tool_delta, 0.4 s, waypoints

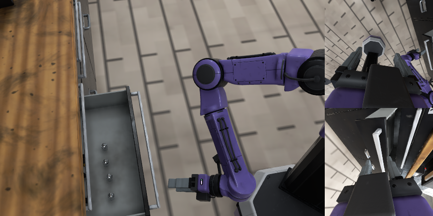R 44 1049 376, -87 45 17, -47 -88 -9, 46. L 332 726 70, 0 100 0, -82 0 57, 94. Camera 1165, 0 84 54, 100 0 0

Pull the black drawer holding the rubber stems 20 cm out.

done
